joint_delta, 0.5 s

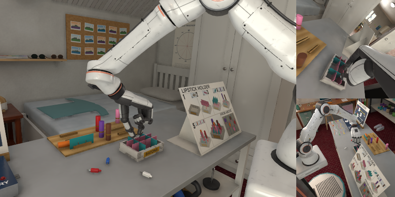R joints -11 44 87 -64 96 105, 608 -33 95, -12 -8 -99, -31 -94 12, 3, tips 21 49 176, 23 84 178, 9 63 102, -14 58 92, -30 55 84. Torso joints 539. Base. Camera 182 628 432, 49 -84 -24, -86 -51 7

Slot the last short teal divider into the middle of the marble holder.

R469461525453333405501t500499500i499499499m500498503r500499501l501501501 B500500500
